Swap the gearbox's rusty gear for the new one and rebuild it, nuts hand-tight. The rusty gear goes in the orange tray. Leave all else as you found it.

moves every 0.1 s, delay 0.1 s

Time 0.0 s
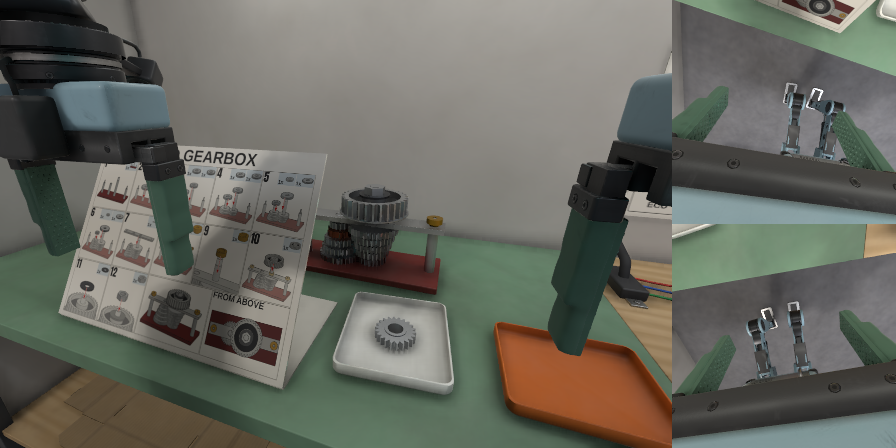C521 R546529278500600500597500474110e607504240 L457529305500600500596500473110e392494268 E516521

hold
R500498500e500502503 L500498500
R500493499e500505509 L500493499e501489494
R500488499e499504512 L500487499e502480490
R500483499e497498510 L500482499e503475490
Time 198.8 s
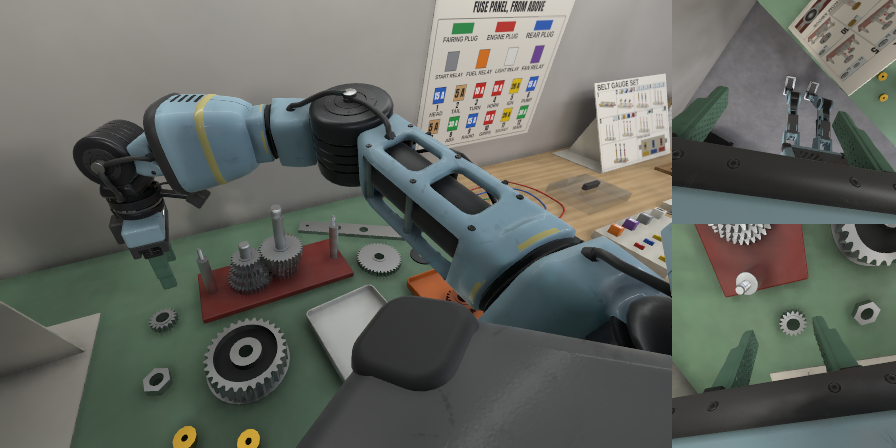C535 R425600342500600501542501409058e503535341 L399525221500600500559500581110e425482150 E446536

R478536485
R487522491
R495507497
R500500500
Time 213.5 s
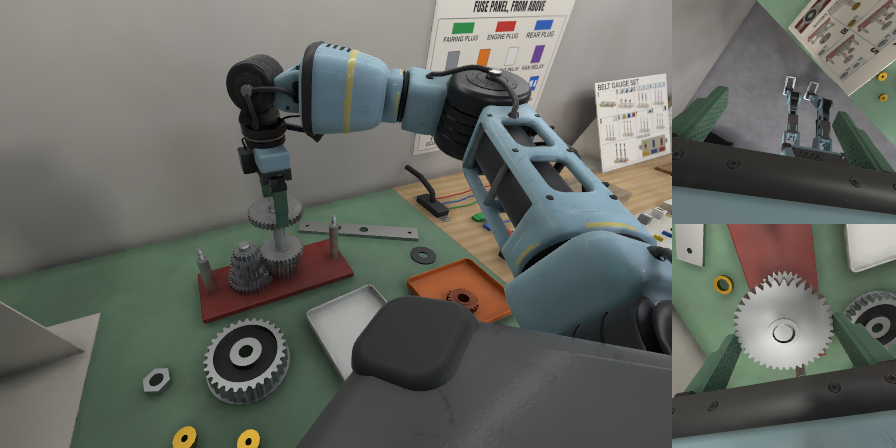C536 R472579370500600501541501409096e548530353 L399525221500600500559500581110e425482149 E446536

R500503499
R500502499
hold
hold
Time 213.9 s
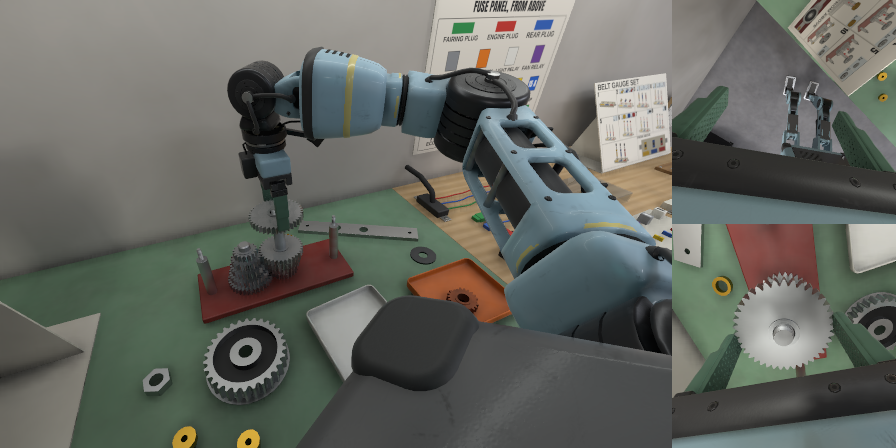C536 R472580370500600501541501409096e548531353 L399525221500600500559500581110e425482149 E446536

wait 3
R500497499
hold
hold
R500507499e500500500
R500516499e500504501
R500521499e501506501
R499520499
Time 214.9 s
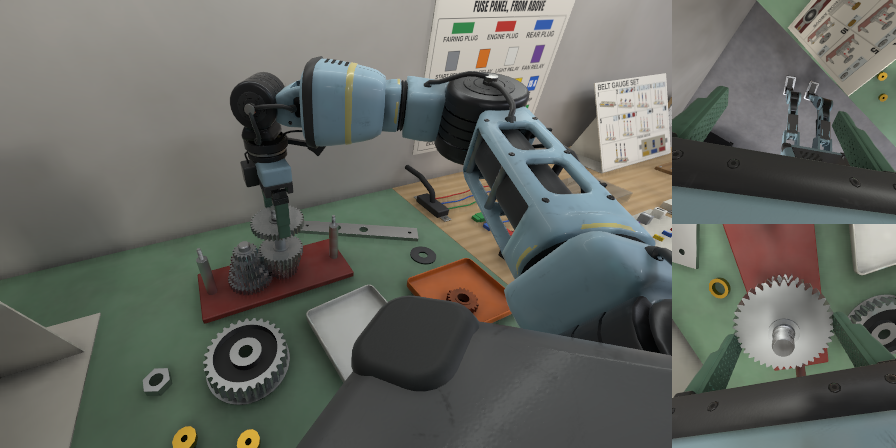C536 R472587370500600501541501409096e548532353 L399525221500600500559500581110e425482149 E446536

R500520499
R500519499
R500515499
R500509499
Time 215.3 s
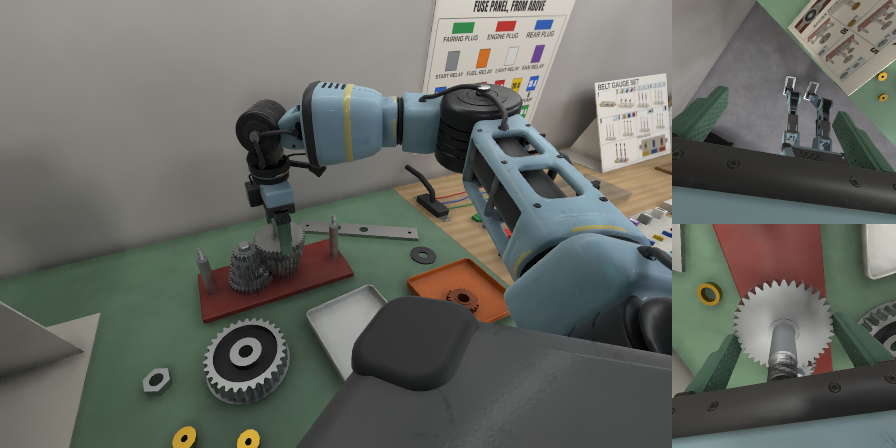C536 R472596370500600501541501409096e548535353 L399525221500600500559500581110e425482149 E446536

R500503499
hold
hold
R500500499500500500512
hold
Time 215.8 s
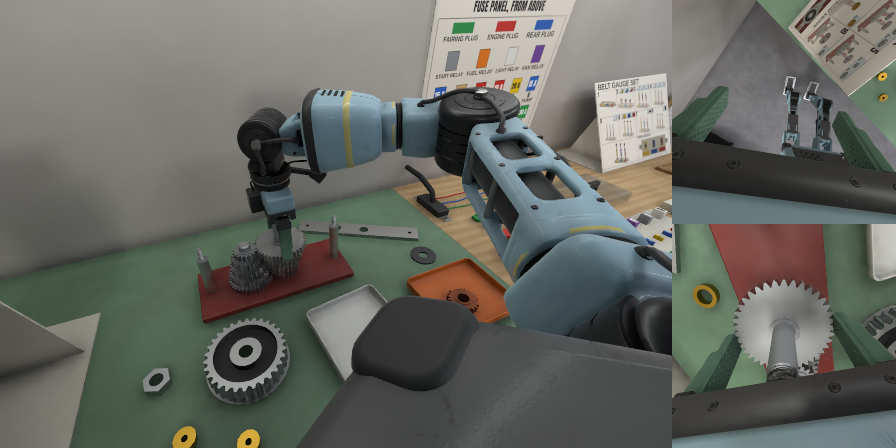C536 R472597370500600501541501409102e548536354 L399525221500600500559500581110e425482149 E446536

hold
R500501500
hold
hold
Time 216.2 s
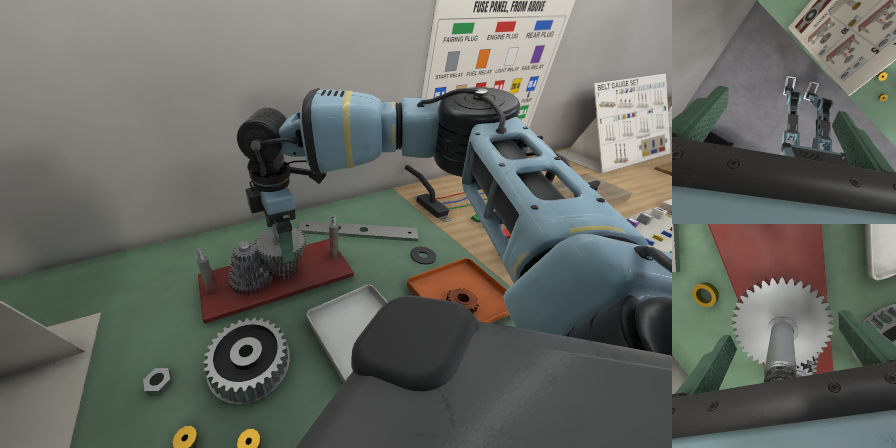C535 R472597370500600501541501409108e548536354 L399525221500600500559500581110e425482150 E446536

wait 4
R500500501
hold
hold
hold
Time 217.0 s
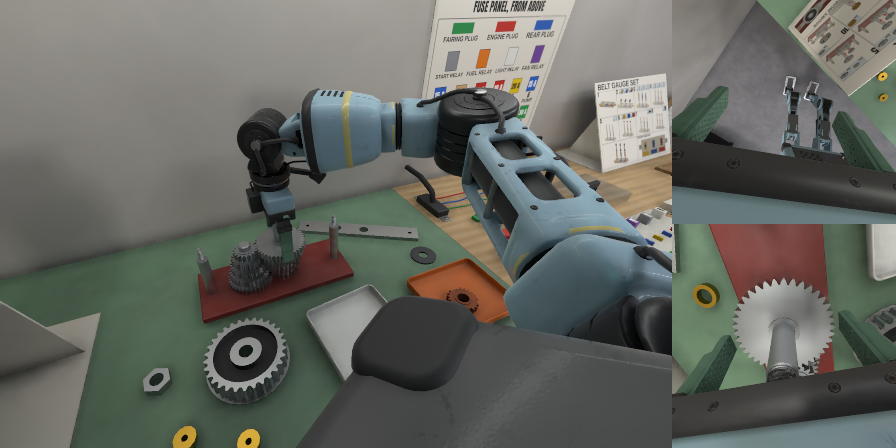C535 R472597370500600501541501409108e548536354 L399525221500600500559500581110e425482150 E446536

R500495500
R500486500
R500468500
R501454500e502482496
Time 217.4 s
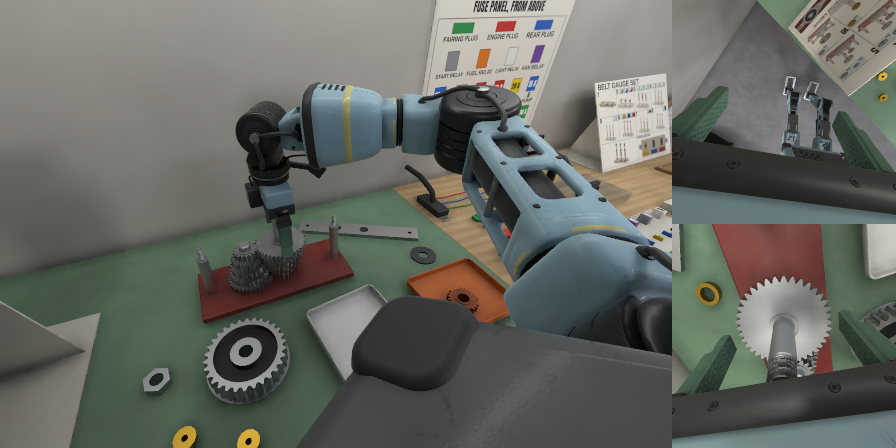C535 R472590370500600501541501409108e548534353 L399525221500600500559500581110e425482149 E446536

R505452504500501500500
R510460510500504500460
R522481521500508500460
R532502530500512500460
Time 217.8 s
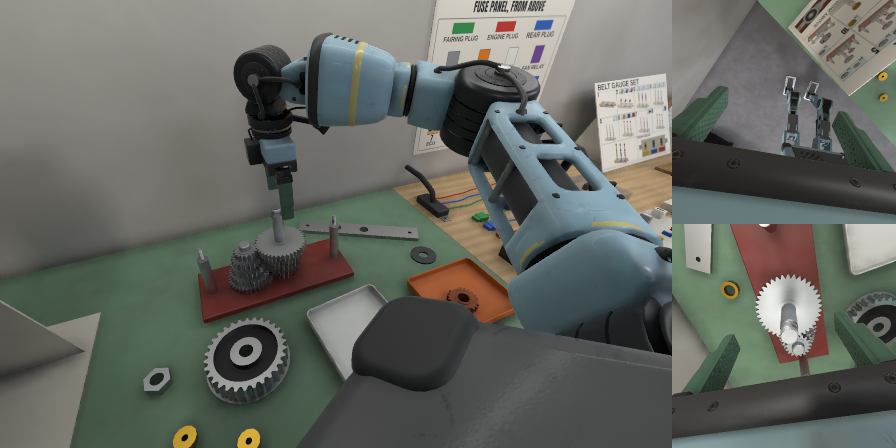C535 R477574375499600501535502406086e551529353 L399525221500600500559500581110e425482150 E446536

R537514535500514500473
R538517536500513500500
R538517536500513500500e519509499
R537518535500514500500e515506499
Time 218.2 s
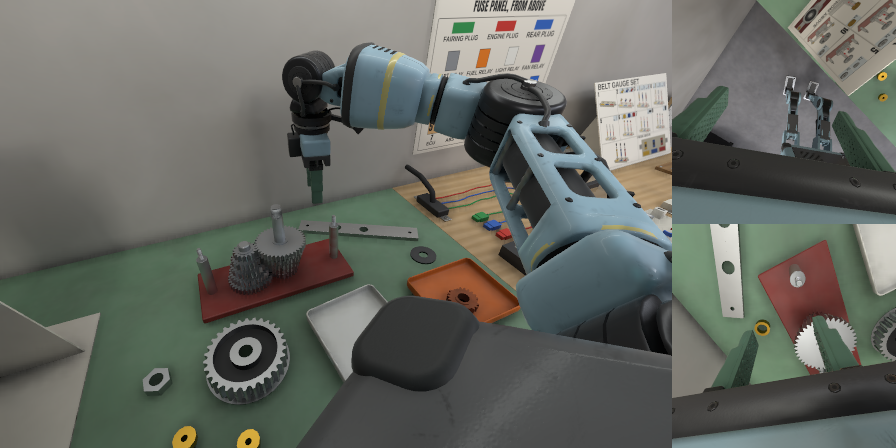C535 R493581391499600501515501401059e561534352 L399525221500600500559500581110e425482149 E446536

R534521533500513500500
R532527530500511499500
R526535525501509499500
R521542520501508500500
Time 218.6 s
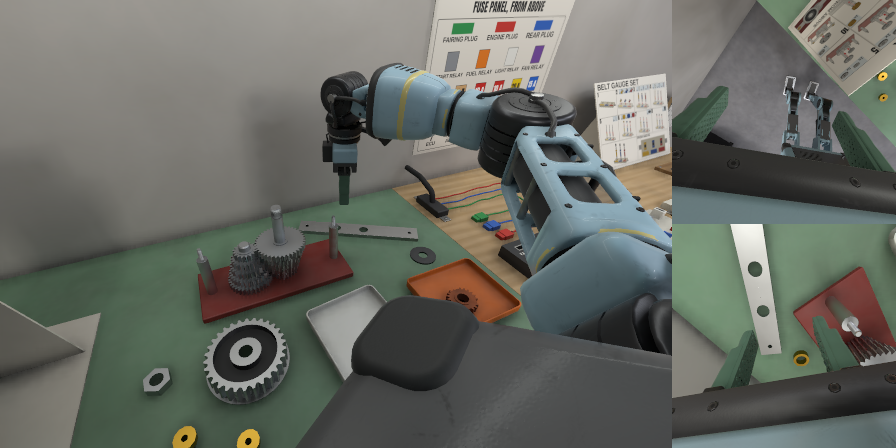C535 R506593404500600501498501400059e565538352 L399525222500600500559500581110e425482150 E446536

R518546517501507500500
R516544516501506500500
R510527510
R503509503
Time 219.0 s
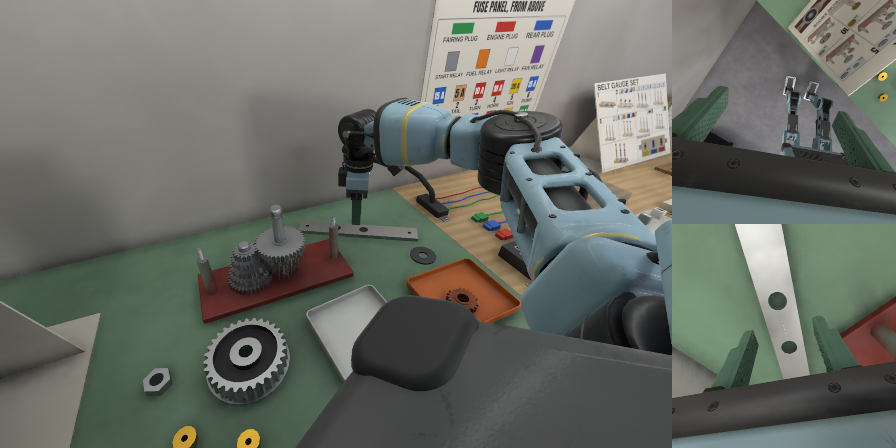C536 R513610410500600501489501401059e564544353 L399525221500600500559500581110e425482149 E446536

hold
hold
hold
hold
R500514500
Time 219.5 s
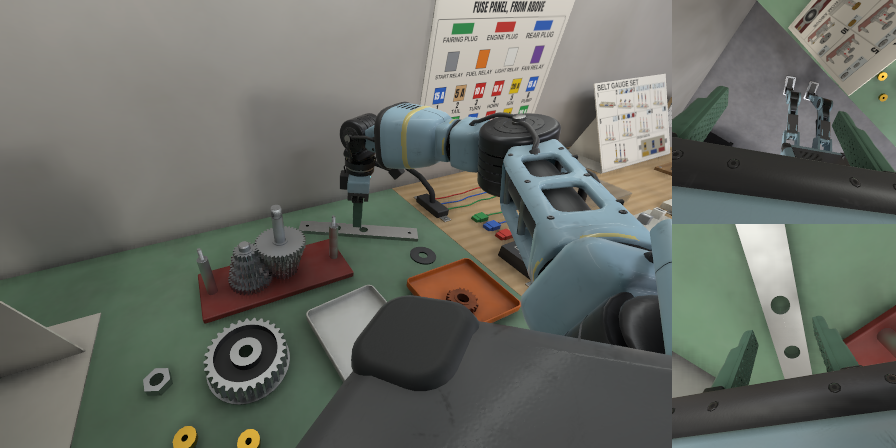C535 R513610411500600501490501401059e564544353 L399525222500600500559500581110e425482150 E446536

R501526500
R501526501
R500519501
R500510500
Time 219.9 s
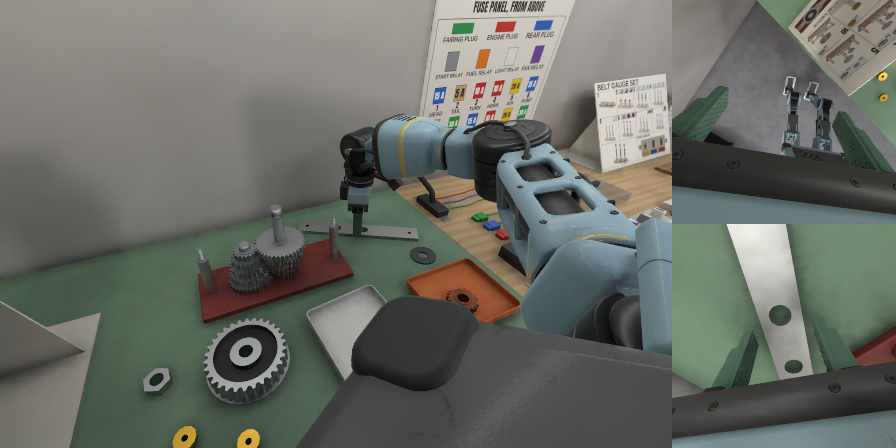C535 R513620411500600501490501401059e562547353 L399525222500600500559500581110e425482149 E446536

hold
hold
R500500500500500500460
R500500500500500500460
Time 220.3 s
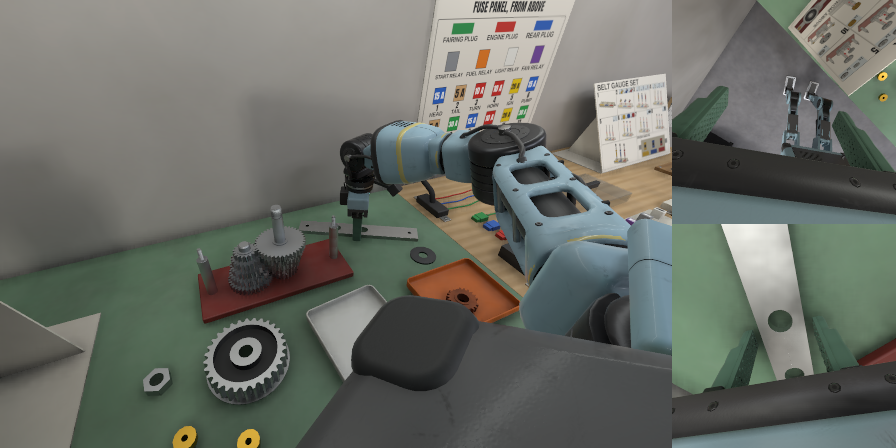C535 R513621411500600501490501401047e562547353 L399525222500600500559500581110e425482150 E446536

R500500500500500500460
R500500500500500500460
R500500500499500500490
R500500500500500500490
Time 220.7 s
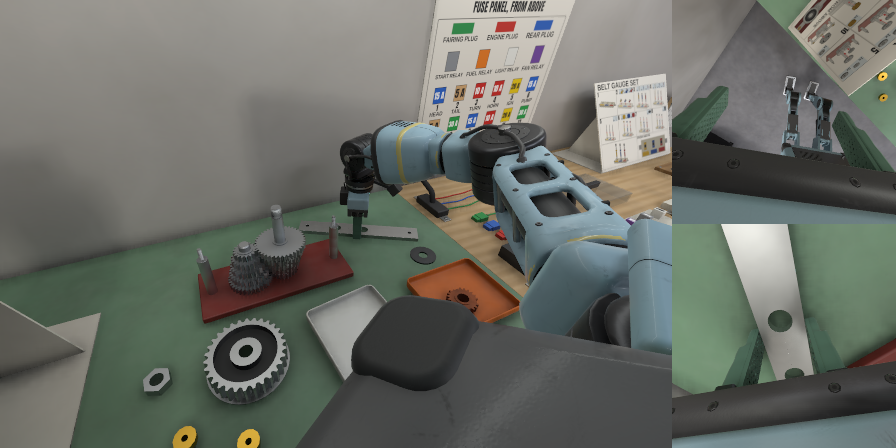C535 R513621411500600501490501401044e562548353 L399525222500600500559500581110e425482150 E446536

R500500500500500500490
hold
hold
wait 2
R500494500e500494500
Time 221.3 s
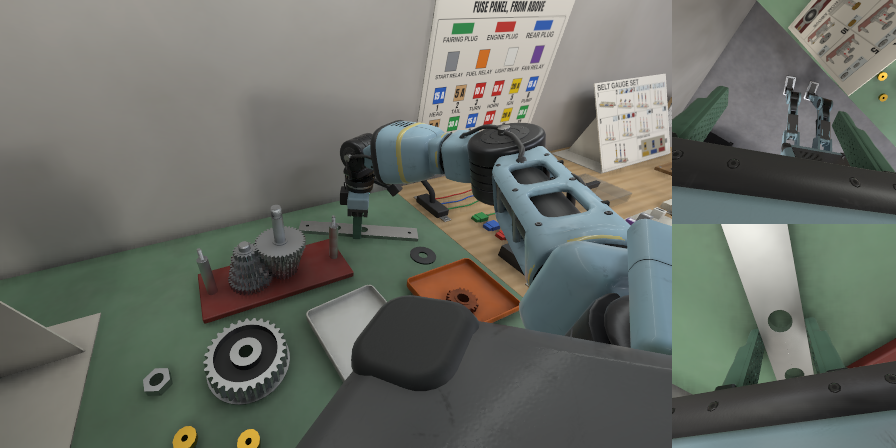C535 R513621411500600501490501401044e562548353 L399525222500600500559500581110e425482150 E446536

R499486499
R493473494500498500500
R488462489500496500500
R483457485500495500500
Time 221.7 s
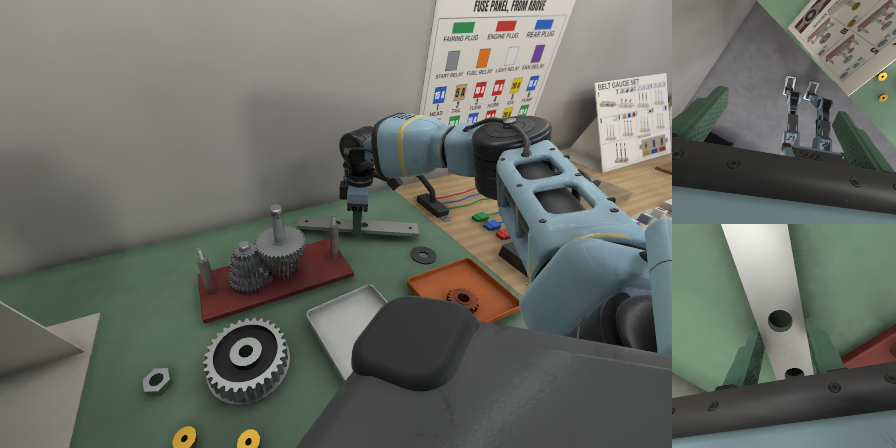C536 R511611408500600501493501400044e564543353 L399525221500600500559500581110e425482149 E446536

R480458482500494500500
R479460481500493500500
R479460481500493500500
R478462480499493500500
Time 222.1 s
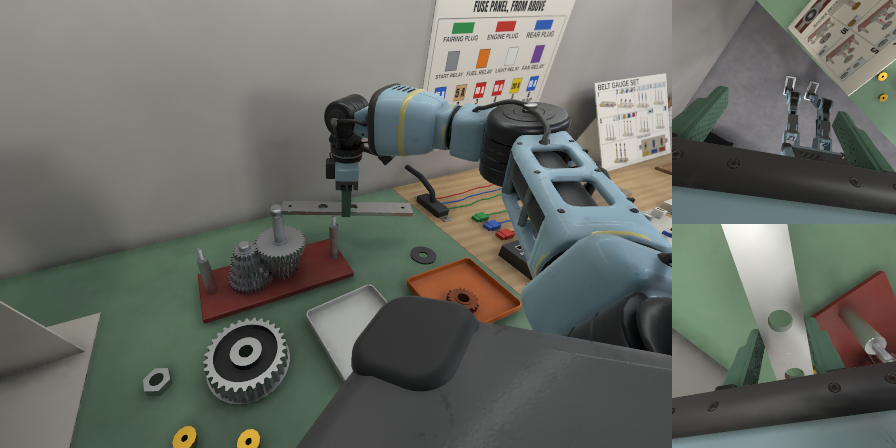C535 R503595401500600502501502400044e564538352 L399525221500600500559500581110e425482149 E446536

R476464479499493500500e490485499
R475466477500492500500e489483499
R473469475500491500500
R472475474500490500500
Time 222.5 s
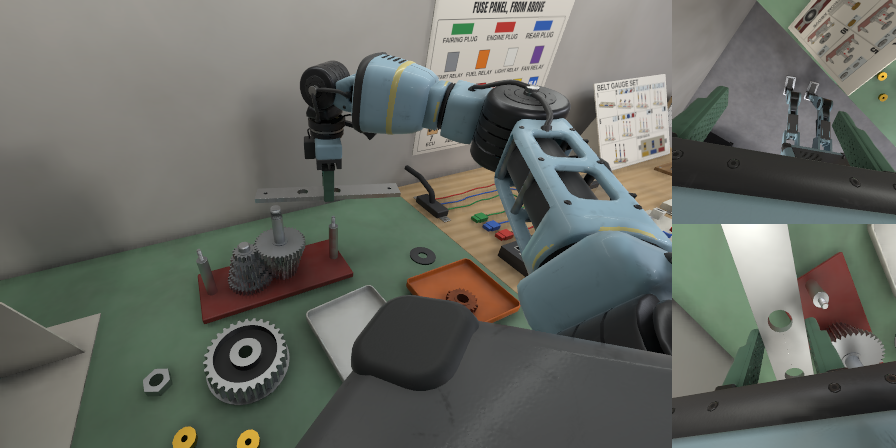C535 R492578390500600501515501401044e559532352 L399525221500600500559500581110e425482150 E446536

R468480472500490501500
R465490469500489500500
R464497467500488500500
R464501468499488500500
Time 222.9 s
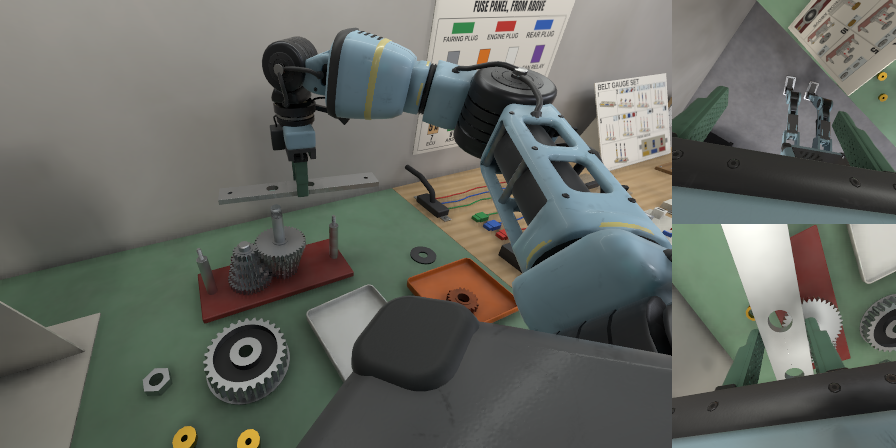C535 R477573376500600502531502405044e551529352 L399525221500600500559500581110e425482149 E446536

R469503472499490500500
R482502483500494500500e486496499
Re496496499
hold
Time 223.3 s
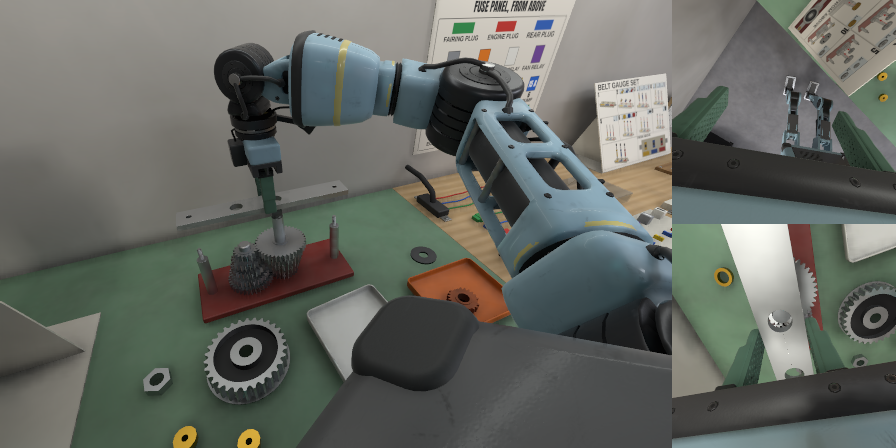C535 R468575368500600501541501409044e544527352 L399525222500600500559500581110e425482150 E446536

hold
R500498500
hold
hold
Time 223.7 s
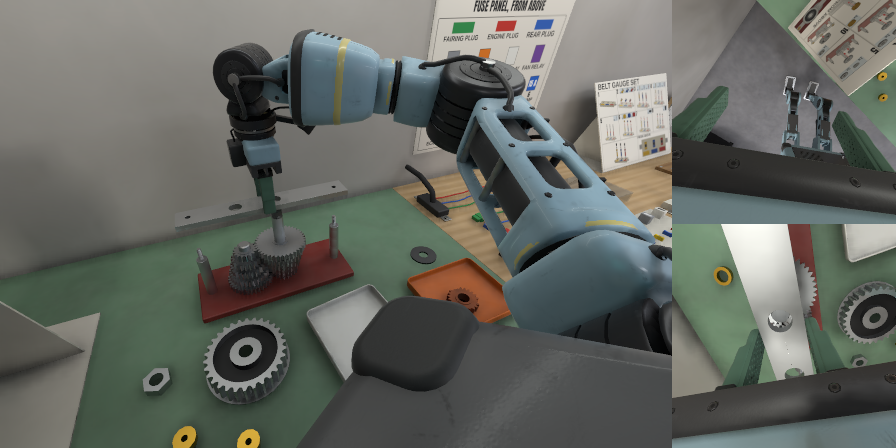C535 R468574368500600501540501409044e544527352 L399525221500600500559500581110e425482149 E446536

R500500500500499500500
R499502499
R499503499
R500504500
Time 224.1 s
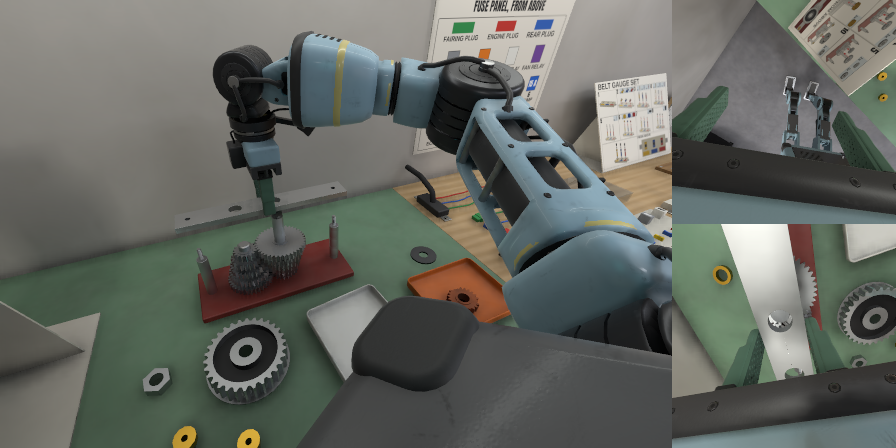C535 R468575368500600501541501409044e544527352 L399525221500600500559500581110e425482149 E446536

R501505500
R501505500
R500505500
R500504500
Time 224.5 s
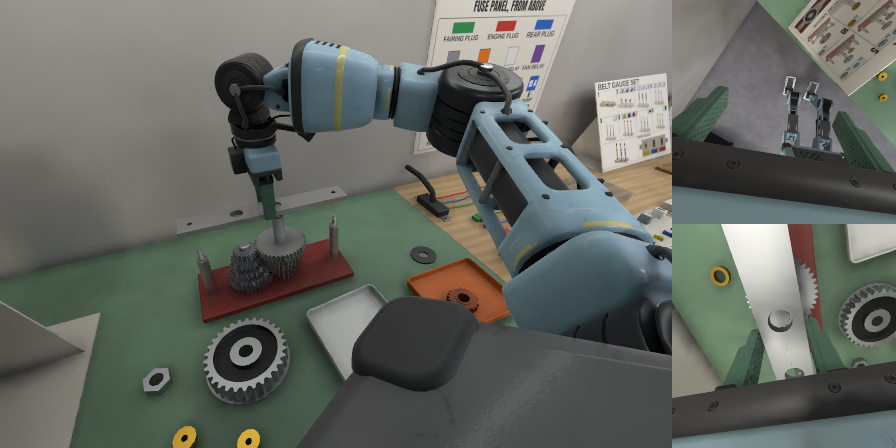C535 R468578368500600501541501409044e544529352 L399525221500600500559500581110e425482149 E446536

R500504500
R500504500
R500505500
R500505500
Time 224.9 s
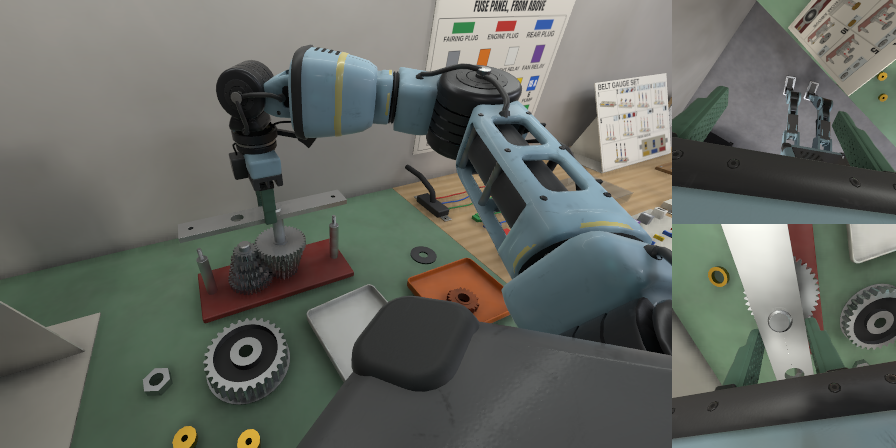C535 R468581368500600501541501409044e545530352 L399525221500600500559500581110e425482149 E446536

R500505500
R500505499
R500506499
R499504500
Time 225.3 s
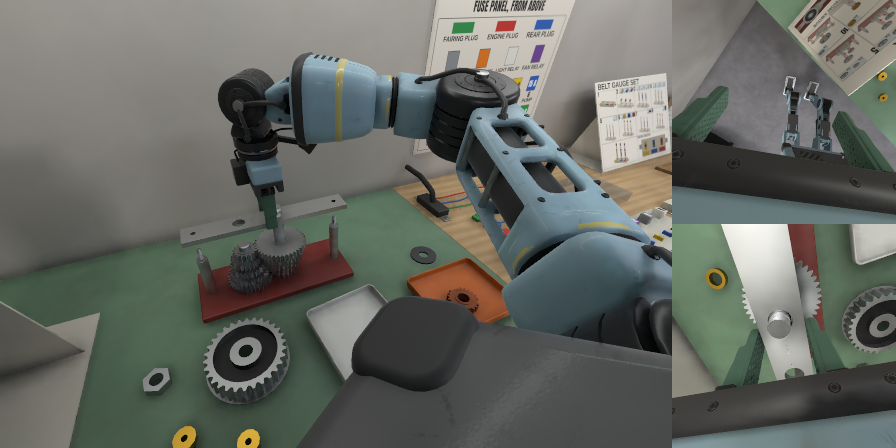C535 R468583368500600501541501409044e545531353 L399525221500600500559500581110e425482149 E446536

R499504500
R499504499
R500504499
R499505499
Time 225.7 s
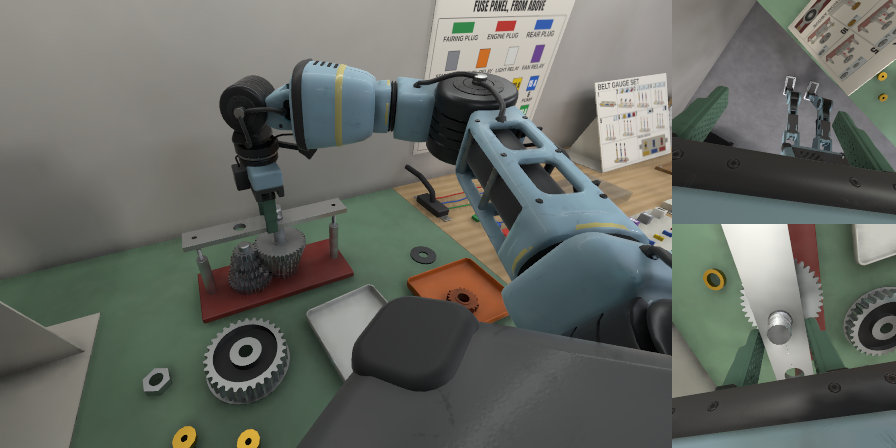C535 R468586368500600501541501409044e545531353 L399525221500600500559500581110e425482149 E446536

R499505500
R499504500
R499504500
R500505499
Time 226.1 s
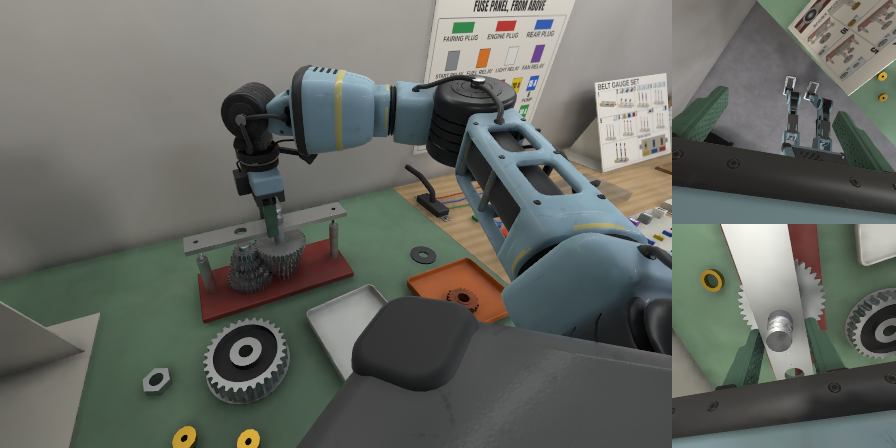C535 R468588369500600501541501409044e545532353 L399525221500600500559500581110e425482149 E446536

R500505499
R499505500
R499505500
R499504499
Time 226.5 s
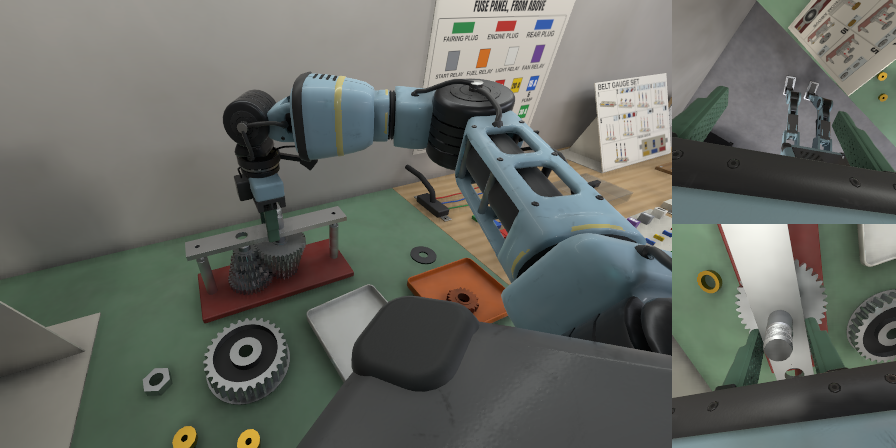C535 R468591368500600501541501409044e545534353 L399525221500600500559500581110e425482149 E446536

R500504499
R500505499
R499505500
R499504500
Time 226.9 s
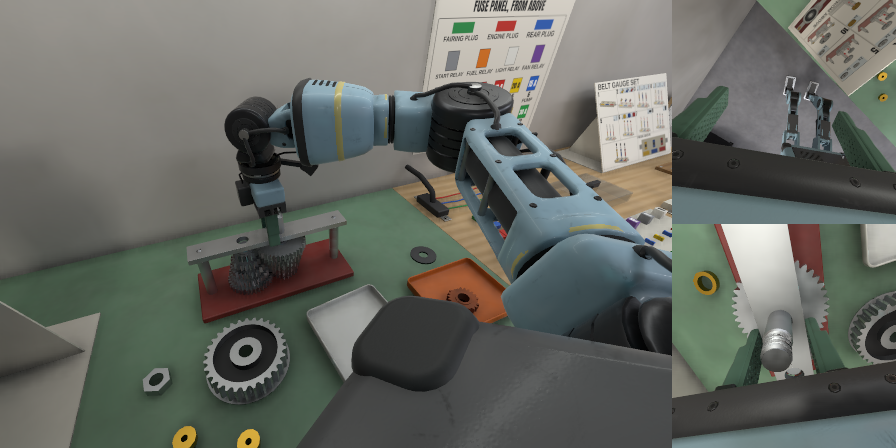C535 R468593369500600501541501409044e545535353 L399525221500600500559500581110e425482149 E446536

R499504500
R500505499
hold
hold
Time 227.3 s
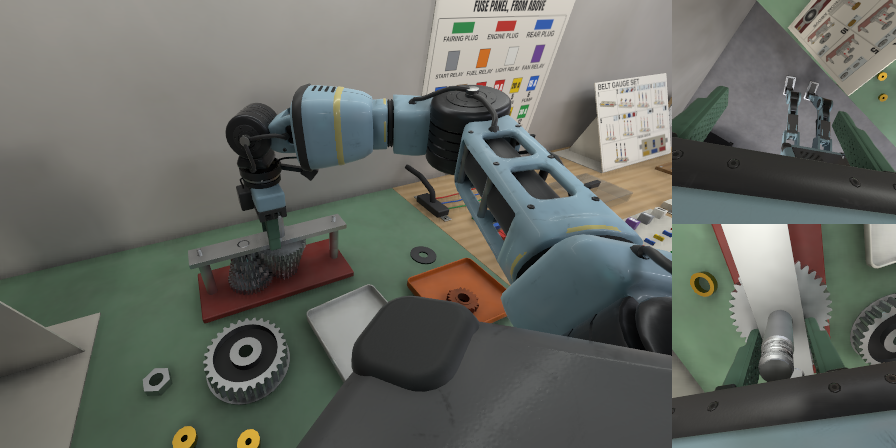C535 R468595368500600501541501409044e545535353 L399525221500600500559500581110e425482149 E446536

R499500500500500500513
R499501500
R500501500
hold
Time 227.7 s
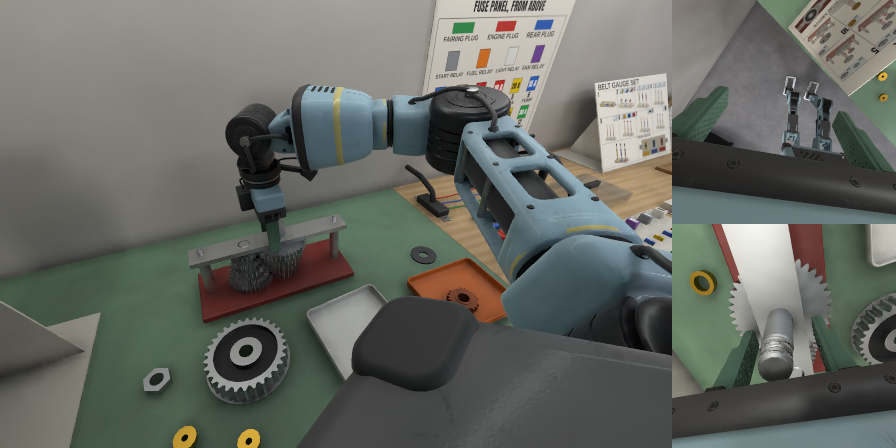C535 R468595368500600501541501409057e545535354 L399525221500600500559500581110e425482150 E446536

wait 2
R500499500
R500493500e501493499
R500484500
R500467500
